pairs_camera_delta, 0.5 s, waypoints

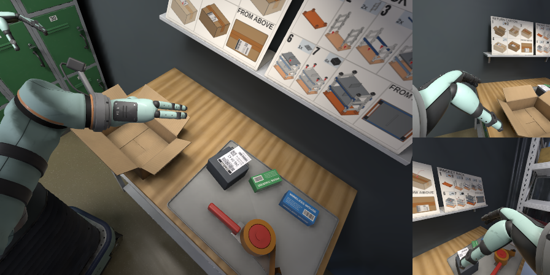R -95 -61 459, 31 -11 94, 95 12 -30, 81, tips 13 -10 103, 18 89 104, 3 90 105. L -560 -313 685, 61 69 38, -55 72 -42, 81, tips 13 10 103, 18 -89 104, 3 -89 105. Base. Camera 793, 11 -57 -82

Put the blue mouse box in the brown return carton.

R: position x=+1 y=-1 z=+4 rotation rx=-0.5 ry=-0.5 rz=-0.1 thumb thumb_x=+0 thumb_y=+0 thumb_z=+0 index index_x=+0 index_y=+0 index_z=+0 | L: position x=+0 y=+0 z=+4 rotation rx=-0.4 ry=-0.3 rz=+0.0 | base forward=+0 left=+0 turn_left=+0.0
